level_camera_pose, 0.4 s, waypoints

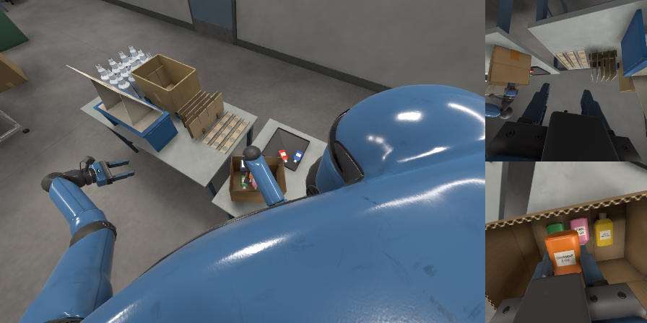R 38 799 357, 0 100 7, 100 0 -3, 45. L -533 680 329, 62 57 54, -58 -14 80, 56. Base. Head -30 62. Camera 947, 0 88 47, 100 0 0
R510700339500600507600500497045 L367670332562557554442486580056 B500500500 E500500

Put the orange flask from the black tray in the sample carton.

R503720339500600500600500497035 L367670332562557555442486580056 E503498
